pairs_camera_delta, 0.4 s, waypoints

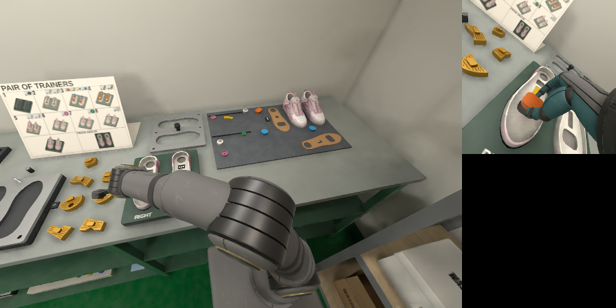R -302 110 581, -20 68 71, -18 -73 65, 15, tips 13 20 105, 13 58 105, 6 37 55. Base. Head -12 48. Camera 1390, 0 -67 -74

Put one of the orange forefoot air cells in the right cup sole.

position x=+1 y=+6 z=+7 rotation rx=+0.0 ry=+0.0 rz=+0.0 grip=-15 thumb thumb_x=+1 thumb_y=+9 thumb_z=-2 index index_x=+1 index_y=-8 index_z=-2 middle middle_x=+0 middle_y=+0 middle_z=+0 | base forward=+0 left=+0 turn_left=+0.0
